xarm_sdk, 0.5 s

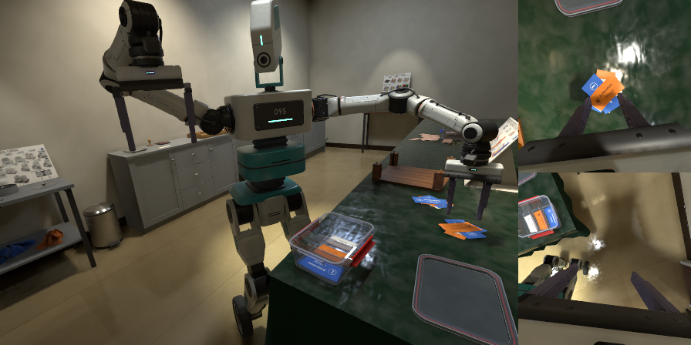R 347 -412 378, 0 0 -100, 0 -100 0, 128. L 554 433 60, 0 0 -100, -87 -49 0, 63. Base. Camera 970 -407 464, -89 33 -30, 37 93 -8
right.set_servo_cartesian([347.1, -412.5, 377.7, 180.0, 0.0, -0.1])
right.set_gripper_position(850)
left.set_servo_cartesian([554.3, 433.4, 60.2, 180.0, 0.1, -60.9])
left.set_gripper_position(418)
base.move(0.0, 0.0, 0.0)

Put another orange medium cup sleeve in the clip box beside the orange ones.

left.set_servo_cartesian([552.7, 431.3, 29.3, 179.9, 0.1, -102.6])
base.move(-0.1, -0.1, 0.0)
